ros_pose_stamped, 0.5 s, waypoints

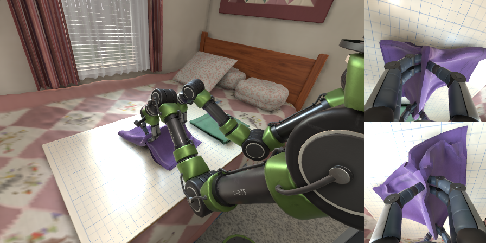R 662 -85 119, 5 0 -100, -100 4 -5, 0, tips 0 -7 141, 12 9 144, -12 9 145. L 656 92 120, 4 0 -100, 99 11 4, 0, tips 0 6 141, 12 -9 145, -12 -9 144. Base. Camera 133 470 614, 56 -63 -53, -70 -70 9
right_pose: {position: {x: 0.6622, y: -0.0853, z: 0.1192}, orientation: {x: -0.694, y: 0.720, z: -0.017, w: 0.019}}
right_gripper: {position: 0.0000}
right_thumb: {thumb_x: 0.0000, thumb_y: -0.0073, thumb_z: 0.1412}
right_index: {index_x: 0.0115, index_y: 0.0087, index_z: 0.1443}
right_middle: {middle_x: -0.0115, middle_y: 0.0090, middle_z: 0.1446}
left_pose: {position: {x: 0.6556, y: 0.0920, z: 0.1197}, orientation: {x: 0.669, y: 0.743, z: 0.015, w: 0.016}}
left_gripper: {position: 0.0000}
left_thumb: {thumb_x: 0.0000, thumb_y: 0.0061, thumb_z: 0.1405}
left_index: {index_x: 0.0115, index_y: -0.0092, index_z: 0.1446}
left_middle: {middle_x: -0.0115, middle_y: -0.0093, middle_z: 0.1442}
base: {forward: 0.0000, left: 0.0000, turn_left: 0.000}

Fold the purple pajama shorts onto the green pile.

right_pose: {position: {x: 0.6628, y: -0.0864, z: 0.1269}, orientation: {x: -0.694, y: 0.720, z: -0.017, w: 0.022}}
right_thumb: {thumb_x: 0.0000, thumb_y: 0.0149, thumb_z: 0.1273}
right_index: {index_x: 0.0115, index_y: -0.0113, index_z: 0.1342}
right_middle: {middle_x: -0.0115, middle_y: -0.0114, middle_z: 0.1340}
left_pose: {position: {x: 0.6567, y: 0.0920, z: 0.1275}, orientation: {x: 0.668, y: 0.743, z: 0.018, w: 0.021}}
left_gripper: {position: 0.0003}
left_thumb: {thumb_x: 0.0000, thumb_y: -0.0151, thumb_z: 0.1275}
left_index: {index_x: 0.0115, index_y: 0.0111, index_z: 0.1342}
left_middle: {middle_x: -0.0115, middle_y: 0.0104, middle_z: 0.1341}
base: {forward: 0.0000, left: 0.0000, turn_left: -0.001}
